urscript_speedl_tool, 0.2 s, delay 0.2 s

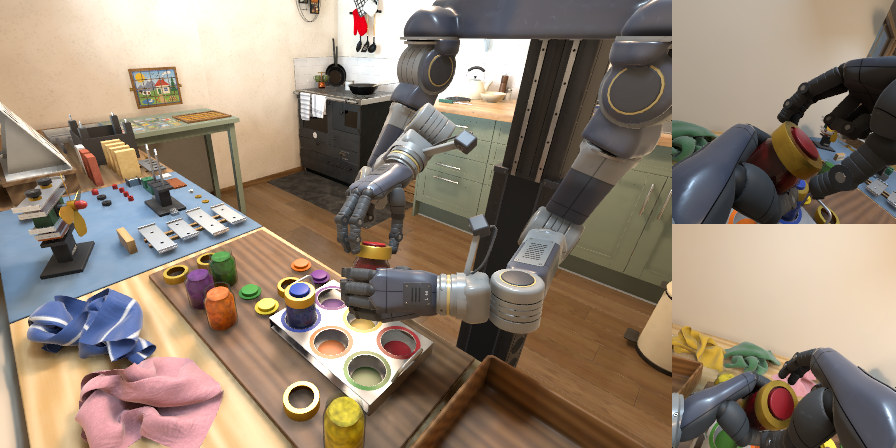R 57 287 470, -10 90 -43, -82 -32 -47, 67, tips 15 5 124, 25 87 125, 6 87 125, -10 41 59, -22 40 54. L 32 349 474, -59 38 71, 81 31 50, 17, tips 14 -28 122, 21 -64 124, 4 -57 122, -12 -61 121, -28 -63 109. Base. Camera 524, 0 47 88, 100 0 0

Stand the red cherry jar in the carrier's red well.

speedl(in_tool([-0.001, 0.002, 0.001, -0.04, 0.04, -1.85]), a=5) # right
rq_move(81) # right
set_thumb([0.000, 0.000, 0.000]) # right
set_index([0.000, 0.000, 0.000]) # right
set_middle([0.000, 0.000, 0.000]) # right
set_ring([0.000, -0.002, 0.005]) # right
set_little([0.005, 0.001, 0.011]) # right
speedl(in_tool([0.000, 0.000, 0.000, 0.00, 0.00, 0.00]), a=5) # left
rq_move(249) # left
set_thumb([0.000, 0.000, 0.000]) # left
set_index([0.000, 0.000, 0.000]) # left
set_middle([0.000, 0.000, 0.000]) # left
set_ring([0.000, 0.000, 0.000]) # left
set_little([0.000, 0.000, 0.000]) # left
set_base([0.000, 0.000, 0.00])
